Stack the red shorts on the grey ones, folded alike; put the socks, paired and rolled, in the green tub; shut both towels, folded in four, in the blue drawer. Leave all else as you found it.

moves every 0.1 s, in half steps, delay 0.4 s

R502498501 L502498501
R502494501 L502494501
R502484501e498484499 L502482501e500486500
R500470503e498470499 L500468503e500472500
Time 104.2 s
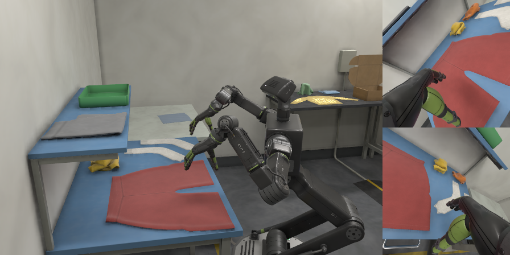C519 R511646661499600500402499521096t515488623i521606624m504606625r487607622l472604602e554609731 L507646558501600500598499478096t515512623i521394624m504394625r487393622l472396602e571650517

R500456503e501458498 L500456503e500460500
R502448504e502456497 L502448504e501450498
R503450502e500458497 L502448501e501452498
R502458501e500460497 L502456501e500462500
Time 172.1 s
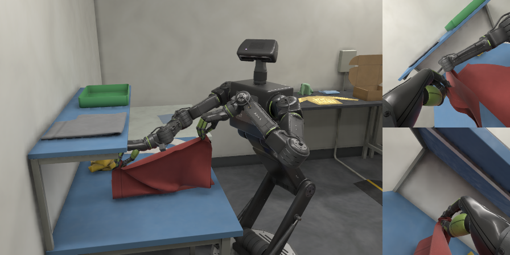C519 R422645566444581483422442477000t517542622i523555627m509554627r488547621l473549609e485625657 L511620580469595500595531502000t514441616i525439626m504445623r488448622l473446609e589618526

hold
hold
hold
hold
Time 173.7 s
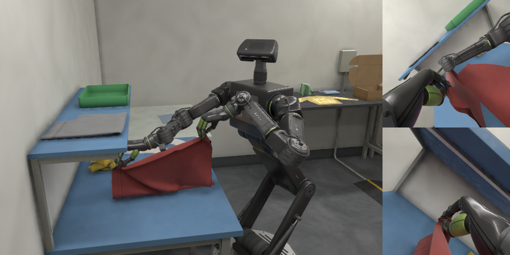C519 R423645566444581483422441477000t517542622i523555627m509554627r488547621l473549609e485625657 L511620580469595500595531502000t514441616i525439626m504445623r488448622l473446609e589618526

hold
hold
hold
hold
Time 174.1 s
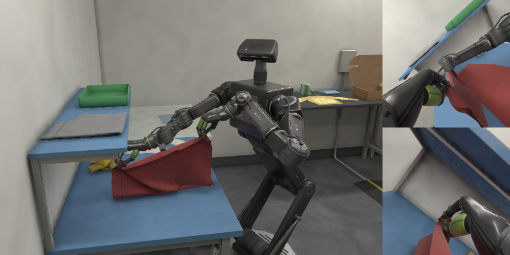C519 R423645566444581483422441477000t517542622i523555627m509554627r488547621l473549609e485625657 L511620580469595500595531502000t514441616i525439626m504445623r488448622l473446609e589618526

hold
R495502514 L500498527
R494504523501500498500 L498498550
R492506529501500496500e489500519 L497498559
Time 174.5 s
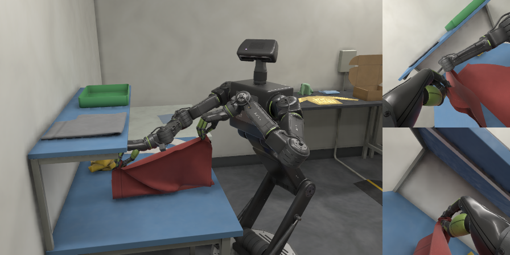C519 R423645566444581483422441477000t517542622i523555627m509554627r488547621l473549609e485625657 L511620580469595500595531502000t514441616i525439626m504445623r488448622l473446609e589618526

R492508529501500496500e488498521 L496500556500500497500
R491510526 L499502553
R492512524502502497500 L499502549
R491514526501502496500 L499504546
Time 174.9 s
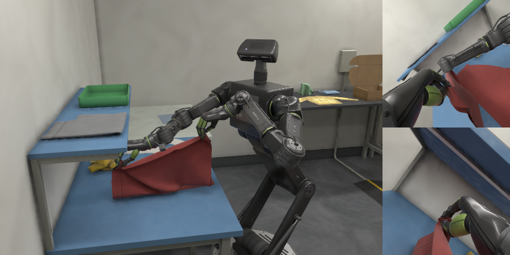C519 R422645568444581484422442476000t517542622i523555627m509554627r488547621l473549609e485626659 L511621584469595500595531502000t514441616i525439626m504445623r488448622l473446609e584618527

R491514526499500494500 L500510544500502497500
R490518525499498494500 L500520542
R490522525499498494500 L499530539
R490524525497498493500 L500536537501502498500m501509496
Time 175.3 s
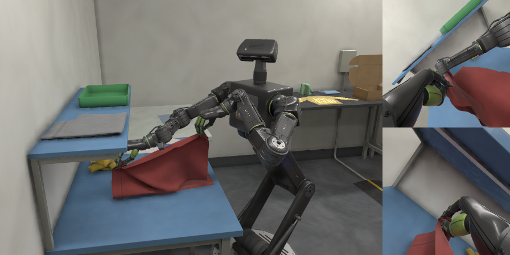C519 R421647572447583484420445476000t517542622i523555627m509554627r488547621l473549609e483626663 L509622595470595499595530502000t514441616i525439627m504445623r488448622l473446609e571618532

R491522523496498492500 L500536534501502496500
R490520525497498490500 L500536534
R491520523495498489500 L500536534500502497500
R491518523495498489500 L500536534501502496500
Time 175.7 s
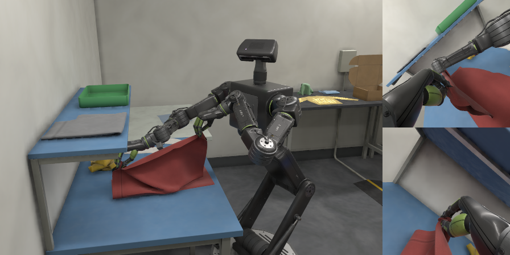C519 R420651577451586483418448475000t517542622i523555627m509554627r488547621l473549609e481628667 L508627603471596499596529502000t514441616i525438627m504445623r488448622l473446609e563620537

R491518523495498489500 L500536534
R492516521495498489500 L498536533
R493516520495498489500 L498536533501502496500
R493516520495496489500 L499536532
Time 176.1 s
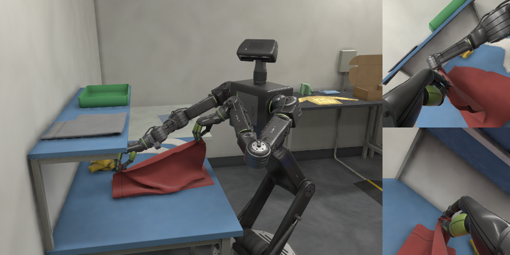C519 R419656581458589480415454475000t517542622i523555627m509554627r488547621l473549609e480630672 L507635610473596499596527502000t514441616i525439627m504445624r488448622l473446609e560625542

R492516521495496489500 L499536532501500496500e489516522
R493514520495496489500 L498538533e489516522
R493514520495498489500 L498536533500502497500
R495516521495498489500 L499536532501502496500
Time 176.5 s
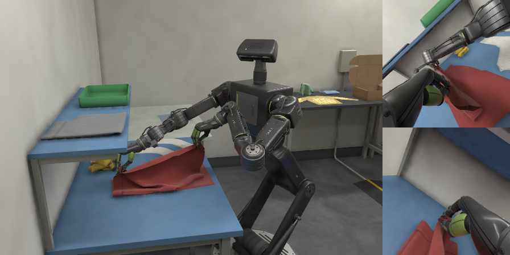C519 R418660585466591477412461474000t517542622i523555627m509554627r488547621l473549609e480631677 L506643616476597500597524501000t514441616i525439627m504445624r488448622l473446609e557631547

R495516521494498491500 L498536533
R493514520494498491500 L498536533501500498500
R493514520493498490500 L500536534501498496500
R493514520493498490500 L500536534
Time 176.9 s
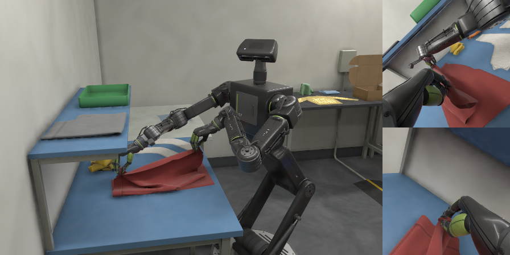C519 R416663588474593473410467473000t517542622i522555627m509554627r488547621l473549609e479632681 L505651622478598499598522502000t514441616i525439627m504445624r488448622l473446609e554634552

R495516521494498491500 L498536533501500496500
R496514519494498491500 L498534533
R493514520495500489500 L500534534501500496500e490514527
R493512520495500489500e496496512 L500536534e492512529
